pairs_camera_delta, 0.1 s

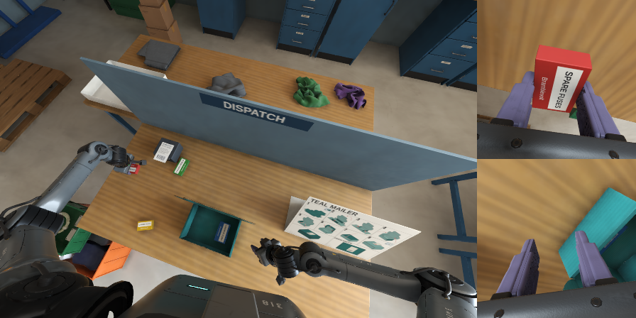R 90 383 706, -32 24 92, -86 33 -39, 44. L -591 48 863, -34 29 89, -16 92 -36, 49. Base. Head 10 69. Camera 1720, 0 -36 -93

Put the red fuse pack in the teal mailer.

R: position x=+0 y=+0 z=+0 rotation rx=+0.1 ry=+0.0 rz=+0.0 | L: position x=+39 y=+32 z=-28 rotation rx=+0.0 ry=+4.7 rz=+11.5 grip=-10 | base forward=+0 left=+0 turn_left=+0.0
